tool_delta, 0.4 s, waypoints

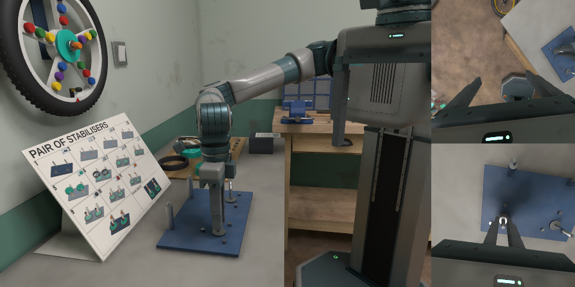R -10 392 622, 0 100 0, 23 0 97, 22. L 244 138 401, 0 100 0, -72 0 70, 128. Base. Camera 442, -1 29 96, 100 4 0

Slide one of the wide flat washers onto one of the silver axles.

R500500512501500499496 L500500500500500500500 B500500500
